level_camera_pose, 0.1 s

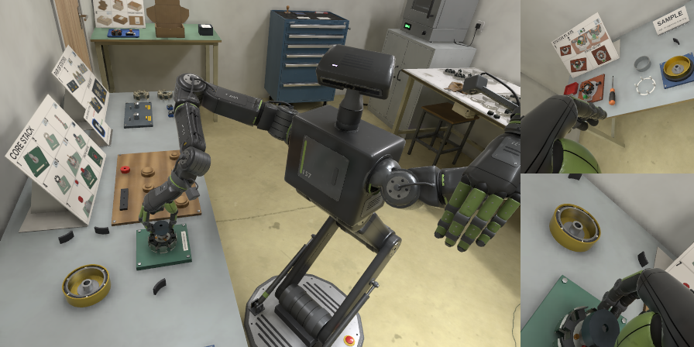R -230 697 734, 0 100 0, -96 1 -27, 35, tips 15 21 125, 24 71 125, 6 71 125, -10 43 56, -22 41 51. L 337 337 409, 0 100 0, 76 0 65, 96, tips 15 12 123, 21 -106 124, 4 -106 125, -13 -107 122, -28 -104 102. Base. Camera 774, 4 56 83, 100 -7 0
R443674433500600500404501473035t500500500i500500500m500500500r500500500l500500500 L584584352500600500576500565096t500500500i500500500m500500500r500500500l500500500 B500500500

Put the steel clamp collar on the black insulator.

R442675433500600500404500473020t502521496i499490498m500491497l501499501
